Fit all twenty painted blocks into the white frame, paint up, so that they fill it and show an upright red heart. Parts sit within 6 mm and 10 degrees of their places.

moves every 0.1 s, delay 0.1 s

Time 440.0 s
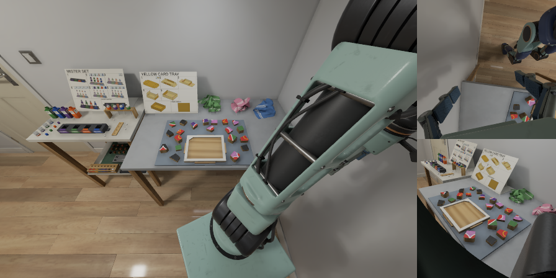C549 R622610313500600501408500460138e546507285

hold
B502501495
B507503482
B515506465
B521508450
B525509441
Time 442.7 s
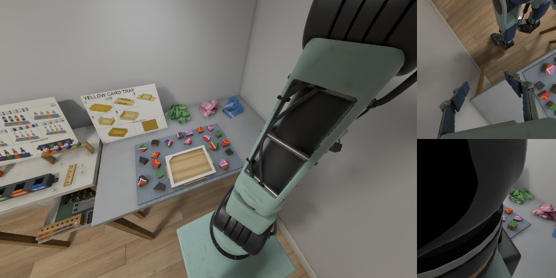C549 R595625331500600499400500500096e539506288

R457523530500519500478
R456524531500520500500
R457523530501520500484
R456524530501520501500
R457523530501519501493
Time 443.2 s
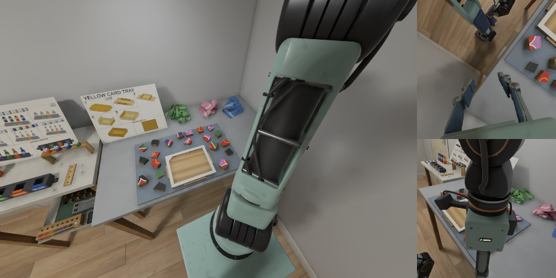C549 R572638348501600499407501537060e534507297

R458523531501519500500
R457524531501520500500
R457524531501520500500
R459524529501519500500
R462524526501518500500
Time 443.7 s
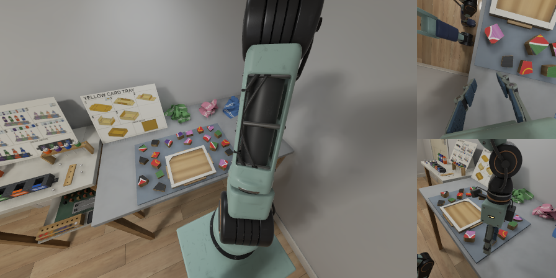C549 R548651364500600499427501568057e526514312

R469523522501514500500
R481518514501509500500
R491512507
R497507502501501501500
R500505500
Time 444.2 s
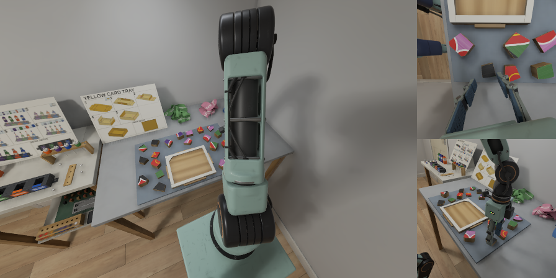C549 R536661373500600499441501580057e518521324

hold
R500501500
R500500500
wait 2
R496500500501501500500
R493501501
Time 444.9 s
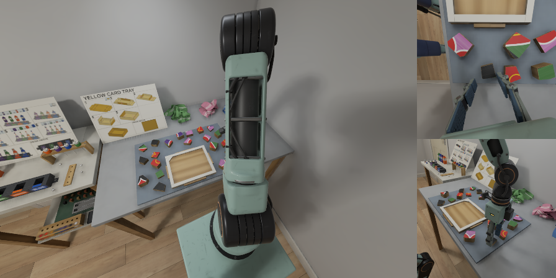C549 R536662373500600500441500581057e519522324

R493505501
R496510501
R498512501
R500511500
R500508500
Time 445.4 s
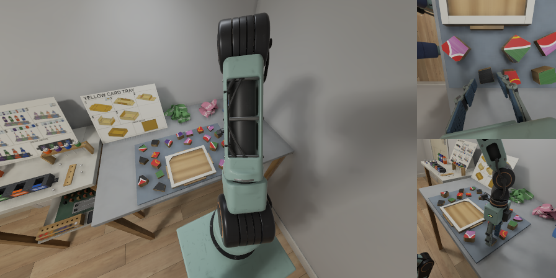C549 R534666373500600500441500581057e518524326

R500504500
hold
hold
R500501500500500500460
R500501500500500500460
R500500500500500500460
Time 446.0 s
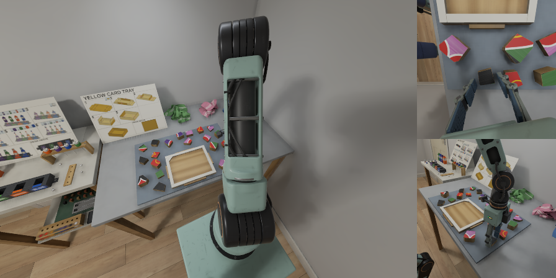C549 R534668373500600501441499581055e518525328

R500500500500500500460
R500500500500500500490
R500500500500500500490
R499499499500500500490
R495494497500497500500
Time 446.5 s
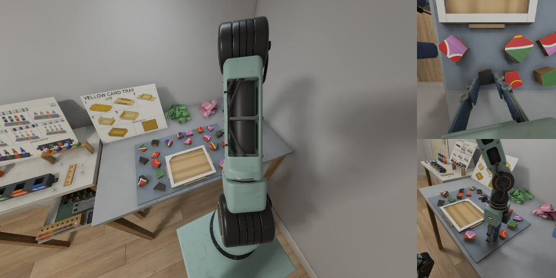C549 R534668373500600501441499581040e518525328

R488488493500494500500
R474482486500487500500
R461479478499481500500
R453483474499477500500
R452491474499476500500
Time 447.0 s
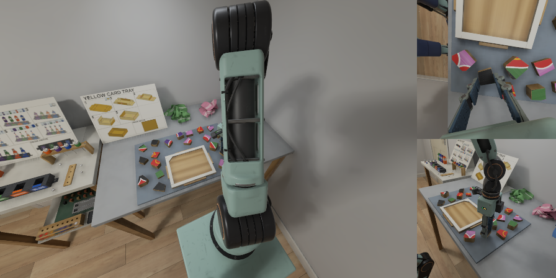C549 R523661367500600501427499569040e514518319

R452497474499476501500
R451499473499475501500
R452500473500476501500
R451500472500476500500
R451500472499475500500
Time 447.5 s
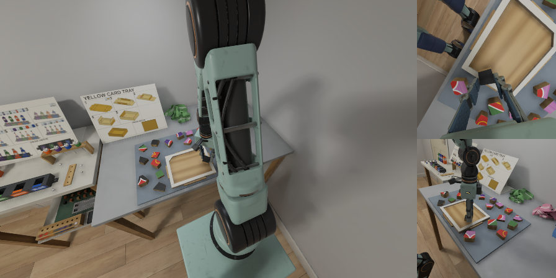C549 R497658353500600501404499529040e506513309

R452500474499476501500
R451500473499476501500
R453501473500476501500
R458504476500478500500
R465506480499483501500
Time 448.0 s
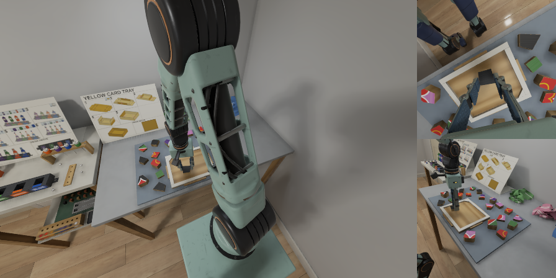C549 R471659338500600500401500483040e496513302

R477507487499489501500
R489507494500494501500
R496506498
R500504499
R500502500
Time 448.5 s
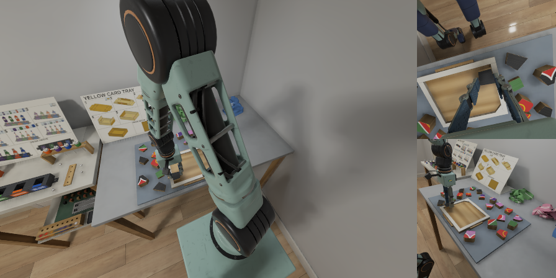C549 R460662332499600500406499465040e490515303

R500501500
hold
hold
hold
R502500499500501499500
R504500497
